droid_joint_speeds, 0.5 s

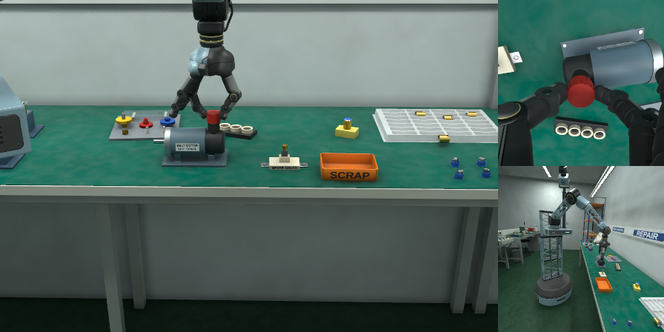R joints -1 58 38 92 -46 46 -77, 707 323 138, -1 0 -100, -72 69 1, 29, tips 0 -27 176, 30 100 175, 0 25 178, -30 102 174. Torso joints 641. Base. Camera 28 -1075 681, 45 79 -41, 87 -49 -1

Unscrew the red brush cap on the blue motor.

[0.33, 0.31, 0.60, 0.00, -0.62, 0.38, -1.38, 0.91, 0.000, 0.000, 0.000, 0.000, 0.000, 0.000, 0.000, 0.000, 0.000, 0.000, 0.000, 0.000, 0.000, 0.000, 0.000, 0.000]
